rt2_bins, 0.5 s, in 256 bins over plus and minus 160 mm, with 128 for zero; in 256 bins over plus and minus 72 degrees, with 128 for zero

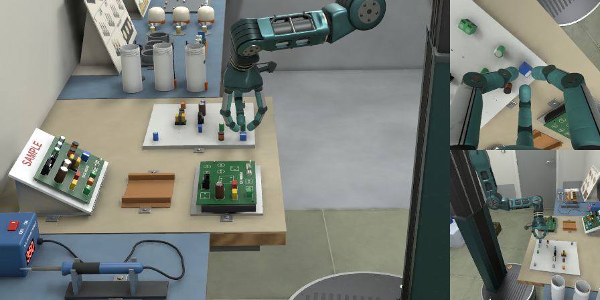R 351 51 41, 0 0 -100, -32 95 0, 22, tips 0 -19 152, 17 10 153, -17 10 152. Base. Camera 115 1656 749, 15 -89 -43, -99 -16 -2

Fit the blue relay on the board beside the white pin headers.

0 128 127 111 128 128 128 202 128 125 128 131 129 128 124 130 128 128 128 128
